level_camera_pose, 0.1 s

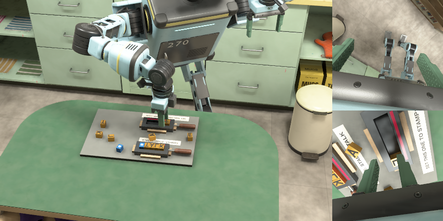R -29 1120 1293, 1 100 1, 30 -2 95, 32. L 351 935 1583, 0 100 0, -96 0 -30, 110. Camera 1181, -1 64 77, 100 2 0
R493780573501600501530498595032 L588734646500600500404500470110

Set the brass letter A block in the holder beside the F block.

R487780567500600501546499589032
